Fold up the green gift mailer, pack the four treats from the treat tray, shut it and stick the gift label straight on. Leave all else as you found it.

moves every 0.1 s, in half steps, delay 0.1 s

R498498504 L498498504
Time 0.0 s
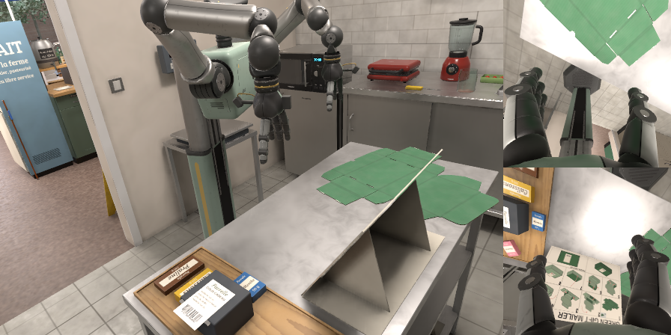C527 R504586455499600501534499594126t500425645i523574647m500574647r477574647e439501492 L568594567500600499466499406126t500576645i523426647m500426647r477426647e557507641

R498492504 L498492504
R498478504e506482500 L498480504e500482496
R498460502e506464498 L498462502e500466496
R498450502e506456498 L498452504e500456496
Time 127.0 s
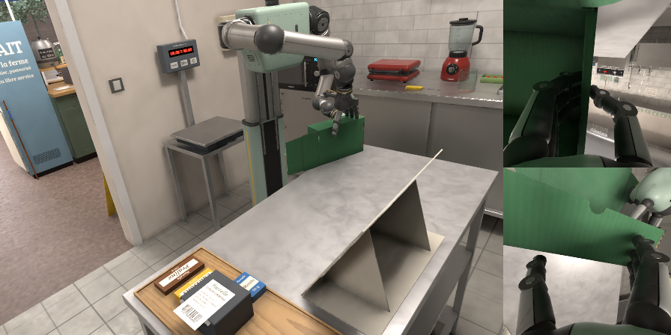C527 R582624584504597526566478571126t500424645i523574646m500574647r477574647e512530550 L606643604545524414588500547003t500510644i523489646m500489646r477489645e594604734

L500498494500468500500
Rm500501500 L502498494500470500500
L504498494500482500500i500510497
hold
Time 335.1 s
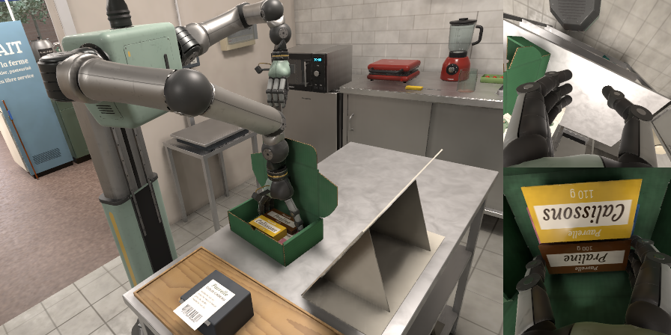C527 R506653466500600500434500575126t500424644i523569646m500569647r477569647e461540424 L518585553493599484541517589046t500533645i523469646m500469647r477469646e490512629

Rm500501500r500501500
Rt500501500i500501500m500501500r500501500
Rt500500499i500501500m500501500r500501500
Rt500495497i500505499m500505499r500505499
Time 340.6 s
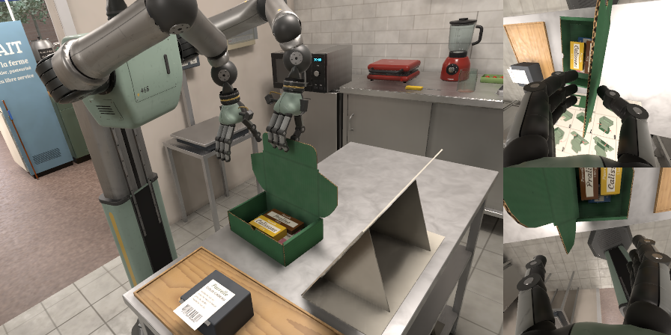C527 R480603496508600498425505434126t500424645i523574646m500574646r477574646e459498434 L516594473481597483573526563027t500524645i523479646m500479646r477478646e515504556

Lt500496500i500504500m500505500r500504500
Lt500496500i500504500m500505500r500504500
Lt500496500i500504500m500505500r500504500
Lt500496500i500504500m500505500r500504500
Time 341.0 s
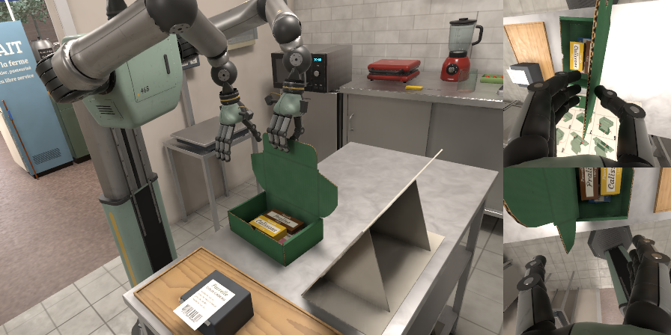C527 R480603496508600498425505434126t500424645i523574646m500574646r477574646e459498434 L516594473481597483573526563017t500519644i523483646m500484647r477483646e515505556

Lt500496500i500504500m500505500r500504500
Lt500496500i500504500m500505500r500504500
Lt500496500i500504500m500505500r500504500
Lt500496500i500504500m500505500r500504500
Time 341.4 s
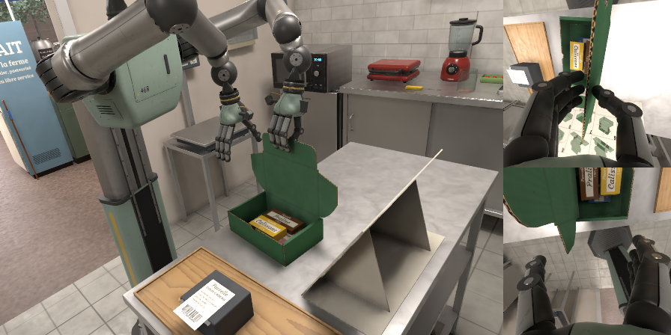C527 R480603496508600498425505434126t500424645i523574646m500574646r477574646e459498434 L516594473481597483573526563009t500516645i523487646m500489647r477487646e515505556

Lt500496500i500504500m500505500r500504500
Lt500496500i500504500m500505500r500505500
Lt500496500i500505500m500503500r500505500
Lt500501500i500505500m500501500r500505500
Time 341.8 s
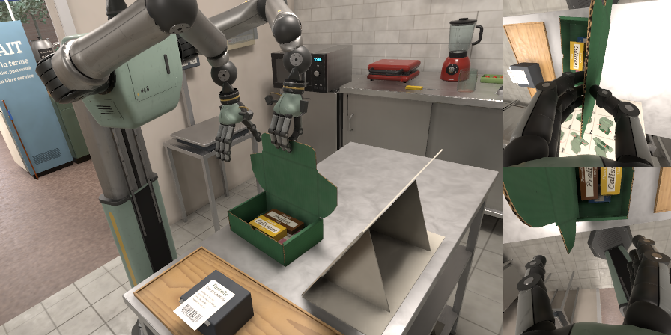C527 R480603496508600498425505434126t500424645i523574646m500574646r477574646e459498434 L516594473481597483573526563001t500512645i523492646m500494647r477492647e515505557

L498500500t500496498i500501499m500504498r500501499
L498502500t500486493i500505497m500509496r500505497
L496506500t500477488i500509495m500513494r500509495
L496506498t500476487i500511495m500514493r500511495
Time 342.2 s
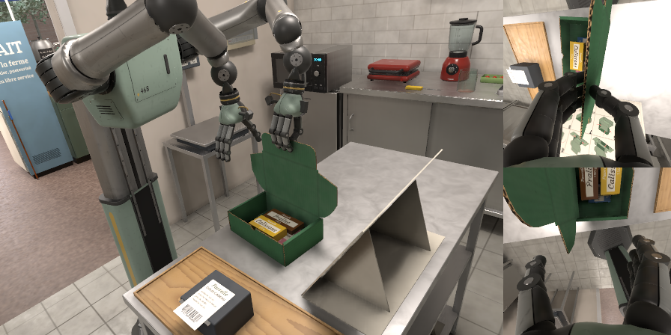C527 R480603496508600498425505434126t500424645i523574646m500574646r477574646e459498434 L516595473481597483573526563000t500510644i523494646m500495647r477494646e515505556

Lm500515493r500511495
L498506500i500511495
Lt500479488
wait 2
R498540496
